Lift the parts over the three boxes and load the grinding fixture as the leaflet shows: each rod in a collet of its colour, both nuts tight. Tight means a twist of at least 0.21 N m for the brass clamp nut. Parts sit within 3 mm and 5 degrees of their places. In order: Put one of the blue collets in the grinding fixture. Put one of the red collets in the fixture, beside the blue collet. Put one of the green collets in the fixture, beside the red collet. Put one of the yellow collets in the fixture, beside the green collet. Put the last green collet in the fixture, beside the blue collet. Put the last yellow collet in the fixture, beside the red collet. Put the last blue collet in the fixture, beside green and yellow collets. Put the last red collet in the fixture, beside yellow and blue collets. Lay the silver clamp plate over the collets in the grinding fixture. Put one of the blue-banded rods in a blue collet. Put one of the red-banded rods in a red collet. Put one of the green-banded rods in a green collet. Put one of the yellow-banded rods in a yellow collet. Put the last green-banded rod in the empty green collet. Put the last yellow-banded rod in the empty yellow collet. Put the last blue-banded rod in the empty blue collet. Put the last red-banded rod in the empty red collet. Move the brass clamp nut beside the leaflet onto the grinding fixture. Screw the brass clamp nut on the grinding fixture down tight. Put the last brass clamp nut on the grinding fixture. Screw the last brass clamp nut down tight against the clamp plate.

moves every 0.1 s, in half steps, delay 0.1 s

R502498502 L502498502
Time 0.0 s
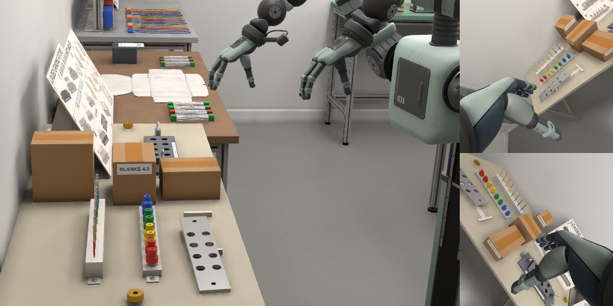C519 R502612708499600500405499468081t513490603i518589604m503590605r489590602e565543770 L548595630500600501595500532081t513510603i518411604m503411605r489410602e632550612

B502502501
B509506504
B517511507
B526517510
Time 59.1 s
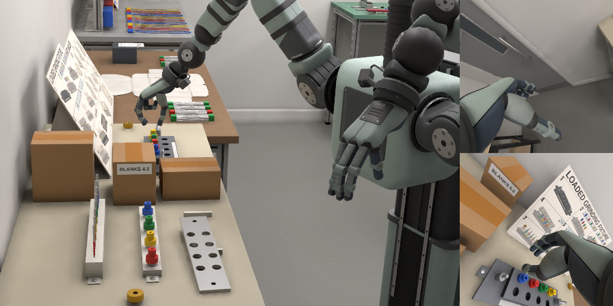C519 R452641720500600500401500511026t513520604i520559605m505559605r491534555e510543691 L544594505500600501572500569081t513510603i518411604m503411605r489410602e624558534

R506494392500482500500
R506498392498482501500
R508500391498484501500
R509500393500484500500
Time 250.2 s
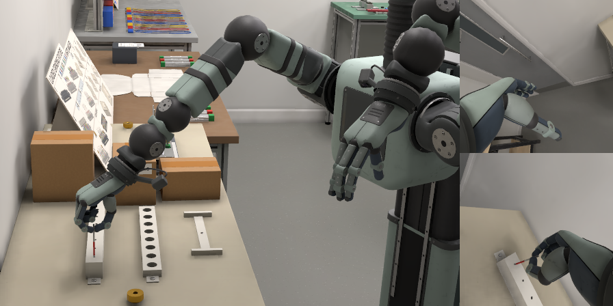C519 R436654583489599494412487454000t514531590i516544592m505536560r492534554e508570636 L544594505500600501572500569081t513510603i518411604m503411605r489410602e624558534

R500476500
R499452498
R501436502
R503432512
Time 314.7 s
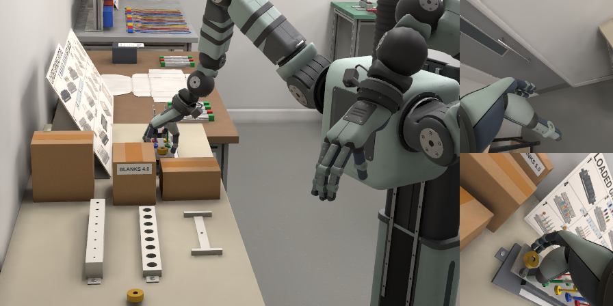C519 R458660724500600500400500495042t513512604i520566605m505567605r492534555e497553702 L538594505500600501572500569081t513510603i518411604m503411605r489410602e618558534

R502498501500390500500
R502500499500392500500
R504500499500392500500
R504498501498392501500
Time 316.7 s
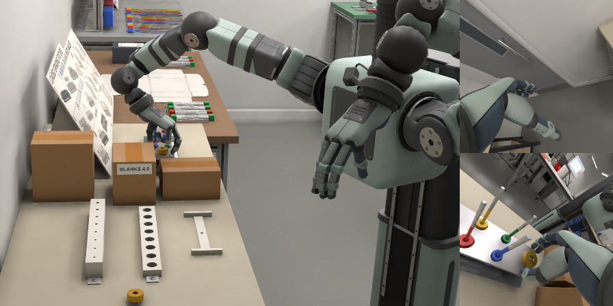C519 R458660724500600500598500481042t513512604i520566605m505567605r492534555e482579705 L538594505500600501572500569081t513510603i518411604m503411605r489410602e618558534

Ri500495500m500495500
Rt500504500i500494500m500495500
Rt500504500i500494500m500495500
Ri500494500m500495500
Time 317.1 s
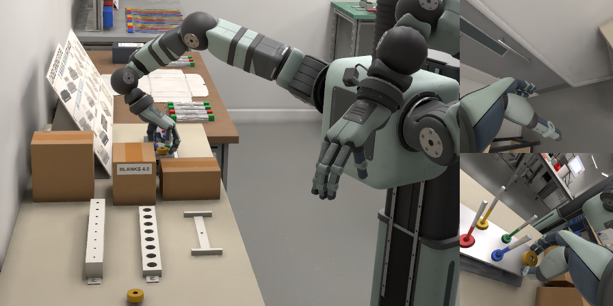C519 R458660724500600500598500481032t513516604i520561605m505561605r492534555e482580705 L538594505500600501572500569081t513510603i518411604m503411605r489410602e618558534

Rt500504500i500494500m500495500
Rt500499500i500496500m500495500
Rt499500500i499498500m500499500
Rt500505499i499497499m500499499
Rt501511498i499495498m500497498r500500498
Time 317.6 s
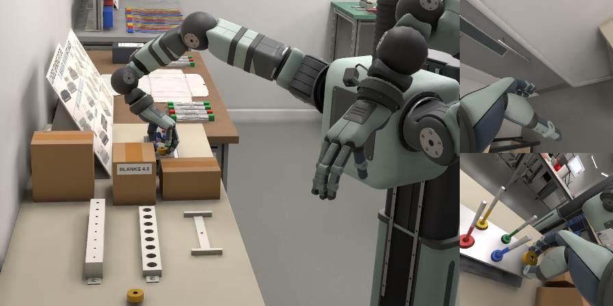C519 R458660724500600500598500481025t513518605i521556606m505556606r492534555e482580705 L538594505500600501572500569081t513510603i518411604m503411605r489410602e618558534

Rt501513497i499494498m500495498
Rt501511498r500500497
Ri499492498m500495498
Rr500500498
Rr500500498
Rt500511498r500500498
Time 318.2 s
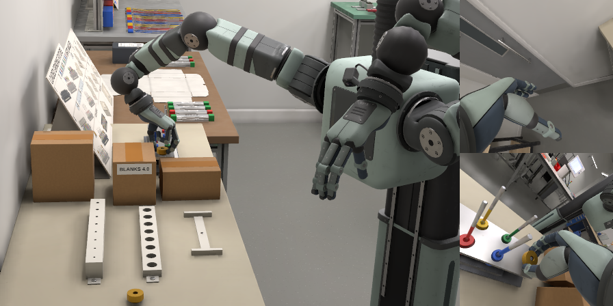C519 R458660724500600500598500481023t513520604i520555605m505556605r492534551e482580705 L538594505500600501572500569081t513510603i518411604m503411605r489410602e618558534

hold
Rm500495499r500500498
Rt501513497m500494499
Rt501514496i498492498m500494498r500501498
R502498499501520502500
R502498499501564502500
R502498499500596500500t501513497r500501499
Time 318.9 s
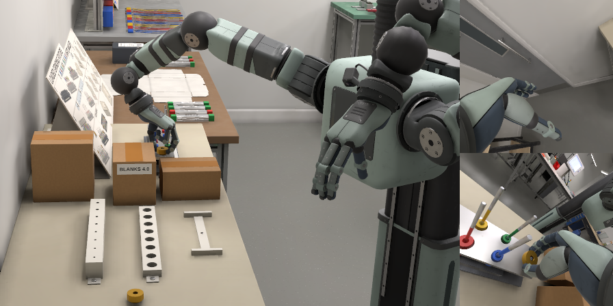C519 R458660724500600501597500476023t513520604i520556606m505556605r492535548e483579707 L538594505500600501572500569081t513510603i518411604m503411605r489410602e618558534

R502498499500608500500
R502500499501610502500
R501500498501610502500
R501500498500610500500e551456533
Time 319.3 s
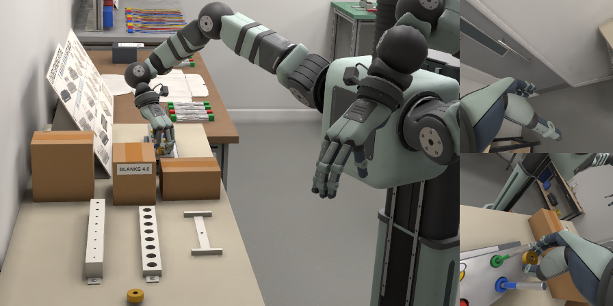C519 R458660724500600500562500422023t512520604i520556606m505556605r492536547e493575723 L538594506500600500572500569081t513510603i518411604m503411605r489410602e618558534

R502500499500610500500e539454512
R502500501501610502500e515454479
R502500501500610500500e496458456
R500500500500610500500
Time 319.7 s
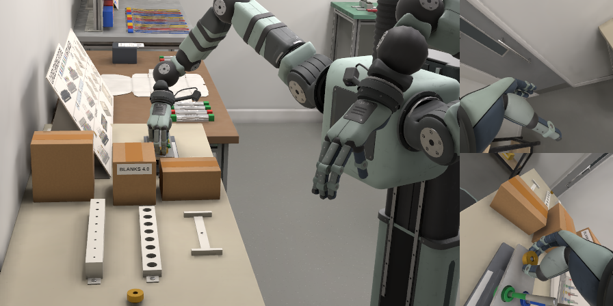C519 R458660724500600500475500403023t512520604i520555606m505556605r492536547e500565725 L538594505500600500572500569081t513510603i518411604m503411605r489410602e618558534

R500500500502610499500e492460444
R501500502502598501500
R501500502501578502500t504514496
R502500501501560502500
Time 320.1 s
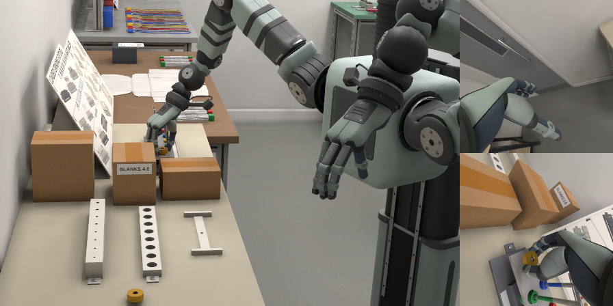C519 R458660724500600500414500449023t511520604i520555605m505556605r492536547e499557714 L538594505500600501572500569081t513510603i518411604m503411605r489410602e618558534

R502502501500554500500
R502502501500552500500
R502500501502554499500
R502500501502554499500
